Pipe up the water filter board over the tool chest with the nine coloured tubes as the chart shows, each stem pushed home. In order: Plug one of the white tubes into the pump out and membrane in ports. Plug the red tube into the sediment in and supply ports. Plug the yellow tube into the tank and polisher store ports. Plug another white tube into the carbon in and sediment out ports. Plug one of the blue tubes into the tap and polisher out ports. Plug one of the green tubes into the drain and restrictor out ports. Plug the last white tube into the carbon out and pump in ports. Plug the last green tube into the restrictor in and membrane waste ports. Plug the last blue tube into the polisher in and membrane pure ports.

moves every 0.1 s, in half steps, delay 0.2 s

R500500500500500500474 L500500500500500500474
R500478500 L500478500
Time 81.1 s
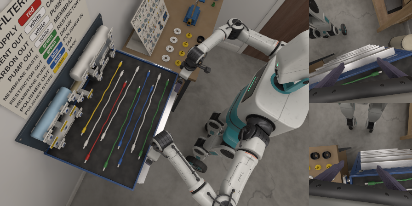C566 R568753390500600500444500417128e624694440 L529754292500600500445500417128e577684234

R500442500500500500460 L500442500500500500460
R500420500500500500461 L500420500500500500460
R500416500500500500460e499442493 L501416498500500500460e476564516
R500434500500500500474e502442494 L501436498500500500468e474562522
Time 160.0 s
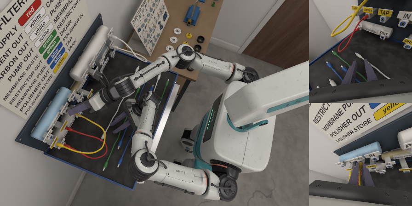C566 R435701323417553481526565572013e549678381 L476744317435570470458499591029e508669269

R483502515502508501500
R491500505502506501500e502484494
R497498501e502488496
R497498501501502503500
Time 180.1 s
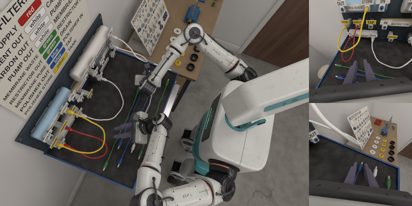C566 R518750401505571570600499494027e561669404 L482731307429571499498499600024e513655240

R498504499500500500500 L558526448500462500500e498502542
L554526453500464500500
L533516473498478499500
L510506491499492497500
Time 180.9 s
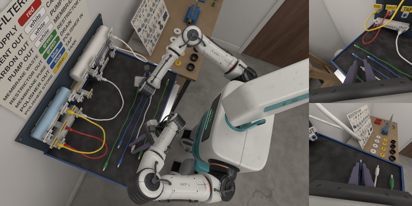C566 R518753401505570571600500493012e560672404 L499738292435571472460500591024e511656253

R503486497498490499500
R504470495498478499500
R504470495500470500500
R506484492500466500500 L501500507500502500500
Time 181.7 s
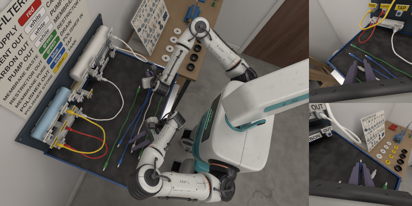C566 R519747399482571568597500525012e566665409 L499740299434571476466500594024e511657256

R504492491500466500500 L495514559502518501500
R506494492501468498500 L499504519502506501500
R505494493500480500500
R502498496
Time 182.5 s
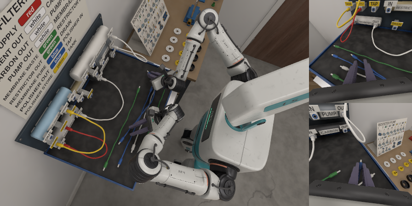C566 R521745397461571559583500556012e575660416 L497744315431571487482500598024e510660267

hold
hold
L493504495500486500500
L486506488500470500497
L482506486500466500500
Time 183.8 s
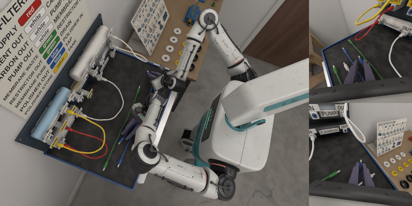C566 R521745397461571559583499556012e575660416 L490747308448571453433500574021e510665274

L486508488500468500500
L492510492500480500500
L499514497
L504510495
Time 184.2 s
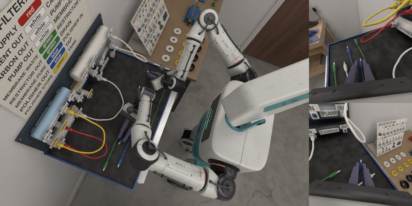C566 R521745397461571559583499556012e575660416 L486748306460571441417500556018e510669277

L507504494
L506500496
L505502498
L503512499
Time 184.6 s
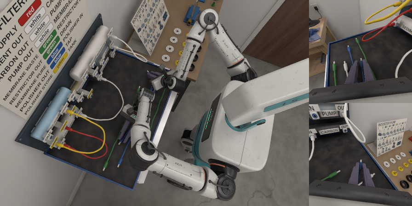C566 R521745397461571559583499556012e575660416 L487750304461571441417500556018e510670277

L500522500
L503522499
hold
hold
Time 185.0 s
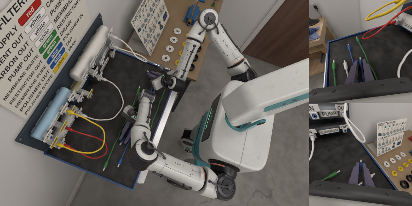C566 R521745397461571559583500556012e575660416 L488753304461571441417500556018e509672277

L499504502500500500482
hold
hold
hold
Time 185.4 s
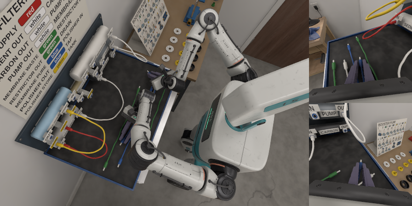C566 R521745397461571559583500556012e575660416 L488753304460570441417500555018e509672277

hold
hold
R495488481497484501500 L504476502503512499500
R486474460496470505500 L507446499503524499500
R468464441492470508500 L502432490500530500500e512434462
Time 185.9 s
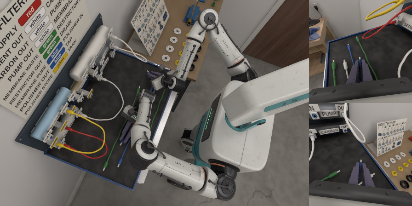C566 R521745396460571558582500557012e575660416 L488753305460570441417500556012e509672277

R449464429488476508500 L491436479498532499500e520422456
R437466424488482508500 L478442469498534499500e518432436
R434466425488484508500 L470448464500534500500e511452416
R435466423487484510500 L469450461500536500500e511464405
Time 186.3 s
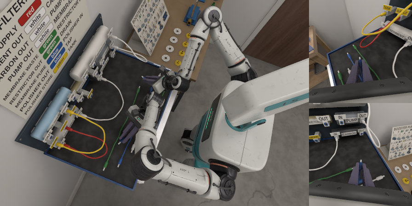C566 R512737383446572544569508572012e577657416 L487738302447571453434500575012e512659269

R435466423485484509500 L469450461500536500500e515474398
R436466426485482509500 L467452460500534500500e515492391
R436466426487482510500 L465452459498534499500e519502387
R434466425486484512500 L467450460499534502500e530506387
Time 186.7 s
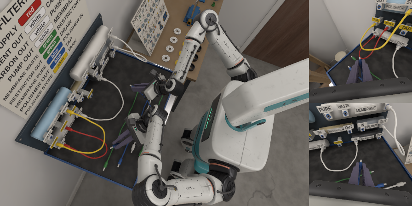C566 R498730366437572529559519579012e572656410 L480727293436571470457499590012e515650248

R434466425487484510500 L469450461499536502500e539512386
R436466426487484510500 L469452461500536500500
R436466426487484510500e478504469 L467452460500534500500
R434468425487484510500 L467452460498534499500
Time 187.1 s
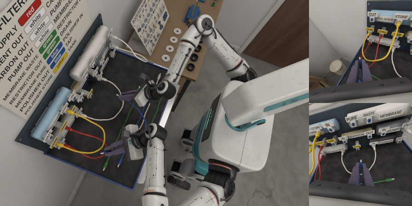C566 R483722349429569514547531583012e567656404 L473716284430571488483500599012e521652222

R433470427487484510500 L469450461497536501500
R426486432490488509500 L469450461499536502500
R421502439493492506500 L469450461500536500500
R422516454 L467452460500536500500
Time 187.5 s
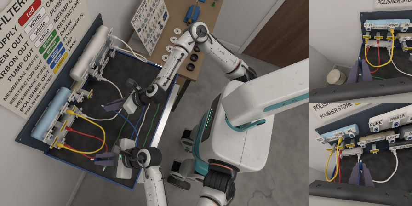C566 R468716333424565500535541584012e561659396 L466705275430571507510500599012e531661200

R427524472 L470454464499534502500
R436524493499500502500 L482472480499520502500
R449518507e487522475
R472510510 L499498502
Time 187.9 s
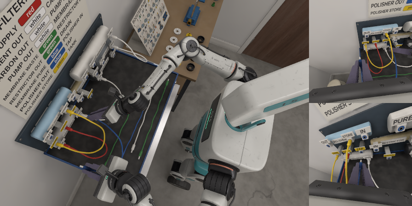C566 R451719323423564496532543584012e553667383 L459695267434570525535499594012e539673189

hold
L501500498500502500500
hold
hold
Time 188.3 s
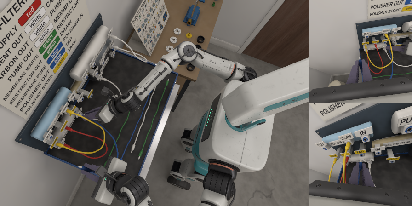C566 R446721324423564496532544584012e551670380 L459694267434570525535500594012e540673189

hold
R484500506
R472500510
R475500509
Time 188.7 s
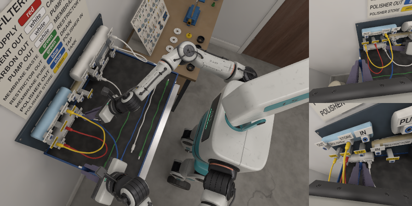C566 R446721325423563496532544584012e551670380 L459695267434570526536500593012e540673189

R482500506
R488498504 L502500501
R490498502
R495500502
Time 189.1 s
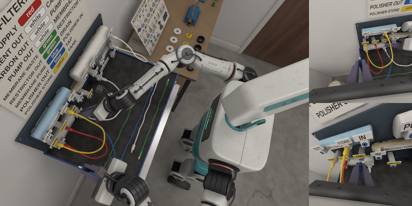C566 R440721327423564496532544584012e550672378 L459695267434570526536500593012e540673189

hold
hold
R483500515501502503500
R469500528502502505500
R457500541503504508500
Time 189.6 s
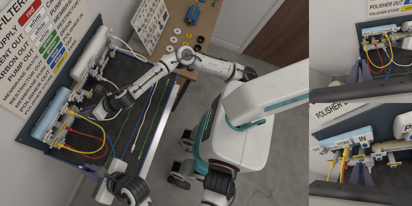C566 R440721327423564496532544584012e550673377 L459695267434570526536500593012e540673189

R448500552503508508500
R445500555505510509500
R453500550505510509500
R469500533504506506500
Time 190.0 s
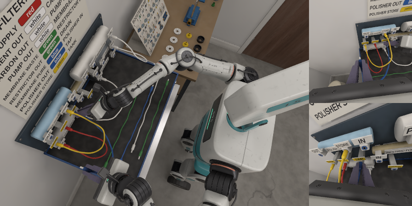C566 R437721328423563495531545584012e549675376 L460694266433570526536500593012e540673189

R486500512503504503500
R494500504501504503500e499490493
R498500499
R498500499502502501500
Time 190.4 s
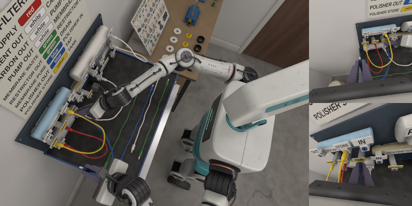C566 R437721328423564495531544584012e549675376 L459694267434570526536500593012e540673189

hold
hold
R498500499500500500512
hold
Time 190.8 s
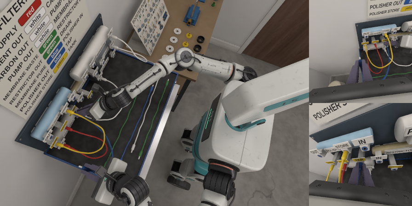C566 R437721328423564496532544584012e549674375 L459695267434570526536500593012e540673189

hold
hold
R504496500 L499500508
R530478500 L496500546
R561458499 L487500583e464436550
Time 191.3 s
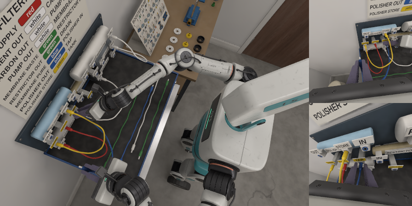C566 R437721328423564496532544584024e549674375 L459695267434570526536500593012e540673189

R581452499 L456508584498500499500
R590454497 L426516564
R597466497502506496500e535442536 L415522549
R599482507505512493500 L418522540
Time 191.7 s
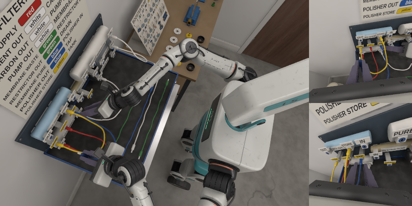C566 R449713327423563496532544584024e553666383 L455695281434571525536501593012e533663198

R590512529508520490500 L431518530
R577540545512528488503 L445514523
R567554552515532485500 L468508510
R565556553515534485500e498490478 L488502502
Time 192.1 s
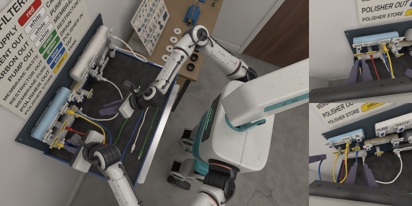C566 R469710329425566505540540582024e560655389 L437700290435571525536500593012e523659211

R564558555515534485500
R562556554515534485500 L501500498
R561556556514534486500
R562558554514532486500
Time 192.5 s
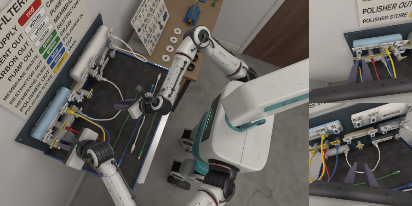C566 R484722341436571529563526573027e559654386 L433701292434571525536500593012e521660214

R563556552513532484500
R561556551512532486503e486518481
R560556553514532486500
R557550550514530486500
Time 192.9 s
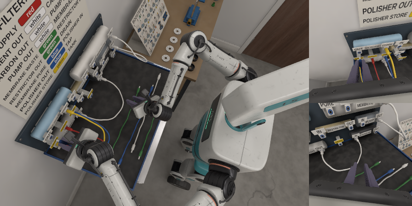C566 R498734353454573551582512557027e557657383 L433701292434571525536500593012e521660213

R535530530508518492500
R511510509503506497500
hold
hold
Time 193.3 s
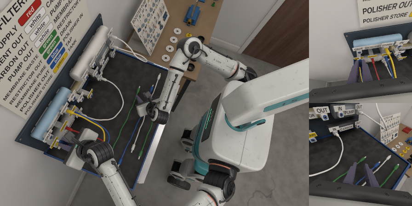C566 R509744363472571565592500540030e554662381 L433701292434571525536500593012e521660213

hold
L485500505e497492512
L472498510
L474498511
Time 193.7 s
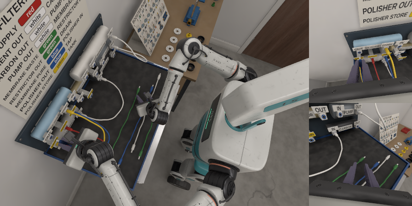C566 R509744363472570565592500539030e554662380 L433701292434571525536500593012e521660213

L482500508
L487500505
L490500502
hold
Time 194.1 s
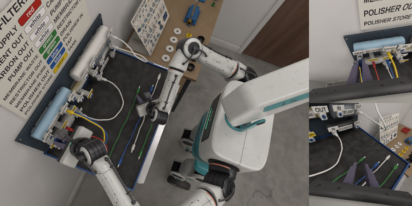C566 R509744363472570565592500539030e554662380 L428701293434571525536500593012e519659218

L496500498
L496500498
hold
L494500500
L483500504501500503500
L472500510502500505500
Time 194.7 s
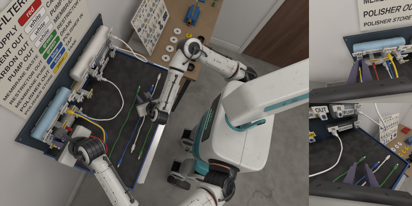C566 R509744363472570565592500539030e554662380 L427701294435571526536500593012e519659219

L457500515503500508500
L450498516502502510500
L447498517
hold
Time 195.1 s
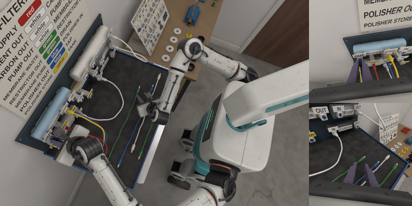C566 R510744363472570565592500539030e554662380 L425701295434571526537500593012e517659221

L470498509503498508500
L488498504502498505500
L495498502e508490492
L499498502501500503500e506492496
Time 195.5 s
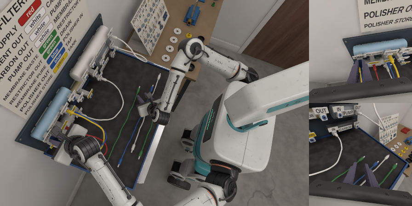C566 R510744363472570565592500539030e554662380 L424701295435572525536500593012e516660222

hold
hold
L499498502
R498500499
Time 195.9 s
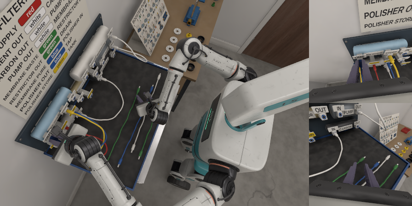C566 R509744363472570565592500539030e554662380 L424701295435571525536500593012e517658221

R500500500
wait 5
L500498500500498500512
hold
hold
hold
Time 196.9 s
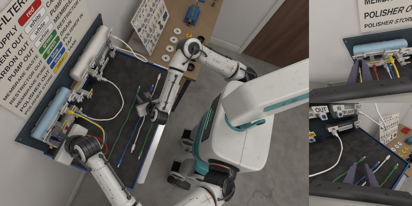C566 R509744363472570565592500539030e554662380 L424701295435571525536500593012e517658222

L513488495
L538468486
L559452477
L570448473
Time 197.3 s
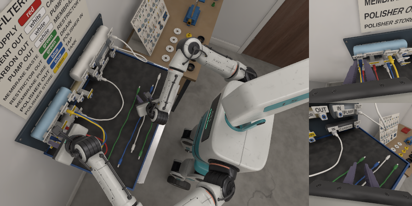C566 R509744363472571565592500539030e554662380 L425700295434571525535500594024e518658221

R495504513500508500500 L578456470500500500500e540490452
R487510536500524500500 L584468466500496500500e542494450
R483516551500532500500 L582496465501488498500
R480516554500534500500 L574532464499478497500
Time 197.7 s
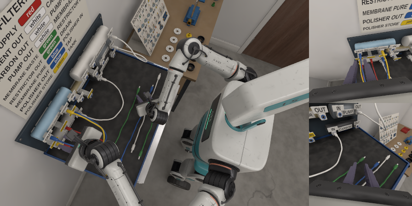C566 R508745364474570566593500537030e554663380 L440689289434570525535500593024e526656211

R485524541500526500500 L563562463499470497500
R494536519499512502500 L555578467499466497500
R498534504 L550582469498466499500e499502497
R499516497500500500500 L550582469498468499500e494500504
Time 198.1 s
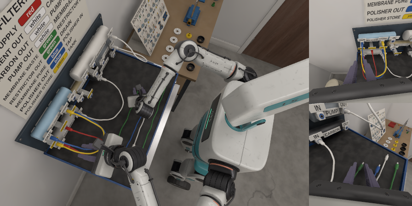C566 R505749375491571570599499514030e552669382 L457694281431570515521500598024e531658202

R499502497500500500470 L550580469501468498500
L547582470501466498500e474516515
L550582469499466497500e468516526
L549582471499466497500e467508532
